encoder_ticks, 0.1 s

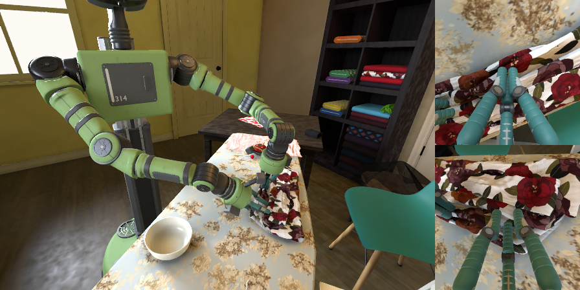R joints 47 -16 -62 43 -119 36 -48, 517 274 25, 24 75 -62, 97 -17 17, 21. L joints 42 54 -49 87 -112 99 -110, 429 360 26, -22 2 -98, -70 69 17, 4. Torso joints 662. Camera 892 -104 478, -79 45 -41, 49 87 -1
2578,1862,1343,2541,697,2453,1500,21,2520,2658,1489,3035,770,3177,795,4,662

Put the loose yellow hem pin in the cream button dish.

2578,1860,1343,2536,698,2453,1498,21,2517,2666,1491,3043,774,3177,795,4,662
